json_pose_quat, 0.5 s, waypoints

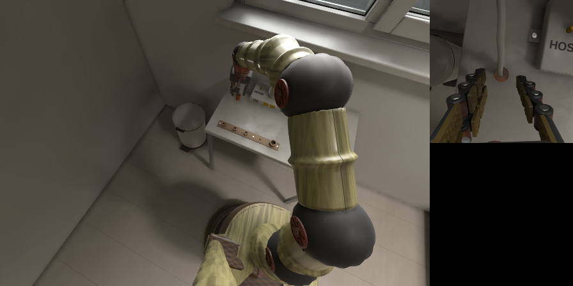R 670 288 795, 26 1 -97, 8 -100 1, 42. Base. Camera 36 214 1504, 41 13 -90, 31 -95 0
{"arm": {"position": [0.670, 0.288, 0.795], "rotation": [0.002, -0.991, -0.038, -0.130], "gripper": 0.042}, "base": [0.000, 0.000, 0.000]}

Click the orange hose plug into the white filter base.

{"arm": {"position": [0.679, 0.289, 0.752], "gripper": 0.048}}
